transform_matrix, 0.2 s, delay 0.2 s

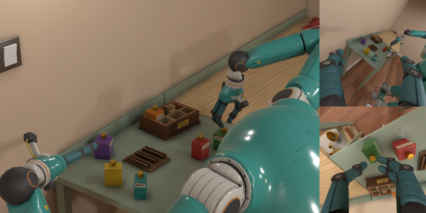R 380 -440 113, 19 -8 -98, 40 92 0, 25, tips 0 -22 145, 12 20 146, -12 20 147. L 431 283 300, 37 -89 -27, -81 -45 38, 126, tips 0 75 145, 12 -74 147, -12 -74 147. Base. Camera -337 1046 918, 50 -76 -42, -83 -56 1
right matrix: -0.896 0.399 0.194 0.380 0.391 0.917 -0.082 -0.440 -0.211 0.003 -0.978 0.113; gripper: 0.025; thumb: 0.000 -0.022 0.145; index: 0.012 0.020 0.146; middle: -0.012 0.020 0.147
left matrix: 0.463 -0.807 0.366 0.431 -0.080 -0.449 -0.890 0.283 0.883 0.382 -0.272 0.300; gripper: 0.126; thumb: 0.000 0.075 0.145; index: 0.012 -0.074 0.147; middle: -0.012 -0.074 0.147
base: 0.000 0.000 0.000

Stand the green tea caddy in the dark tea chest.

right matrix: -0.896 0.399 0.195 0.377 0.391 0.917 -0.082 -0.441 -0.212 0.003 -0.977 0.089
left matrix: 0.463 -0.807 0.366 0.431 -0.080 -0.449 -0.890 0.283 0.883 0.382 -0.272 0.301
